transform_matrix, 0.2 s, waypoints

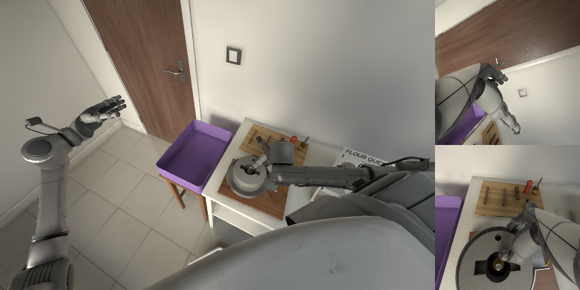R 424 -368 137, 22 42 -88, 28 -89 -35, 43, tips 14 23 134, 25 81 135, 7 84 135, -11 81 131. L 676 95 445, 0 -99 17, -96 5 29, 104, tips 9 10 133, 25 -112 135, 7 -113 135, -11 -113 131. Camera 125 -33 815, 56 -25 -79, -41 -91 0
right matrix: 0.932 0.284 0.223 0.424 0.170 -0.891 0.421 -0.368 0.319 -0.355 -0.879 0.137; gripper: 0.043; thumb: 0.014 0.023 0.134; index: 0.025 0.081 0.135; middle: 0.007 0.084 0.135; ring: -0.011 0.081 0.131
left matrix: 0.292 -0.957 -0.004 0.676 0.163 0.054 -0.985 0.095 0.943 0.287 0.171 0.445; gripper: 0.104; thumb: 0.009 0.010 0.133; index: 0.025 -0.112 0.135; middle: 0.007 -0.113 0.135; ring: -0.011 -0.113 0.131

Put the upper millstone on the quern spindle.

right matrix: 0.935 0.280 0.215 0.423 0.163 -0.882 0.442 -0.368 0.314 -0.379 -0.871 0.140; gripper: 0.028; thumb: 0.016 0.059 0.121; index: 0.023 0.060 0.130; middle: 0.006 0.072 0.132; ring: -0.012 0.075 0.130
left matrix: 0.291 -0.957 -0.004 0.676 0.163 0.054 -0.985 0.095 0.943 0.286 0.172 0.445
